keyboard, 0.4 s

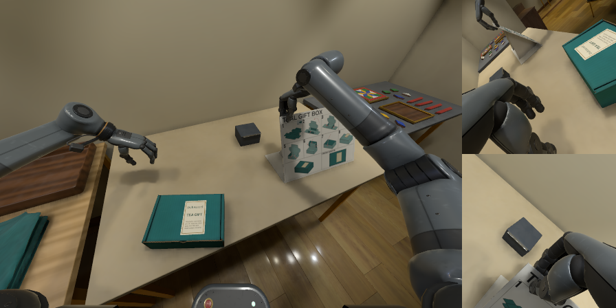R 227 343 551, 7 99 -13, -40 15 90, 0, tips 16 38 124, 24 55 124, 6 53 125, -13 54 121. L -339 436 400, 0 100 0, -97 0 -23, 50, tips 17 -14 124, 27 -80 124, 6 -80 124, -16 -80 121. Base. Head 0 45. Camera 1380, 0 71 71, 100 0 0

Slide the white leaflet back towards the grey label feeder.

R> a61 s17
